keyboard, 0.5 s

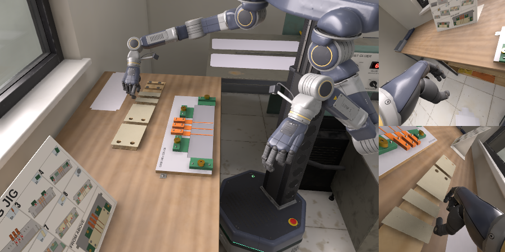R -249 720 1207, 0 100 0, -12 0 -99, 28, tips 16 17 107, 16 77 108, 6 44 74, -10 40 66, -22 39 60. L 249 581 610, 1 100 0, 71 0 71, 34, tips 15 -22 125, 24 -71 126, 6 -71 126, -10 -41 66, -21 -39 60. Base. Camera 1578, 0 60 80, 100 -1 0

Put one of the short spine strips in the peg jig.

R> f8 L> x1
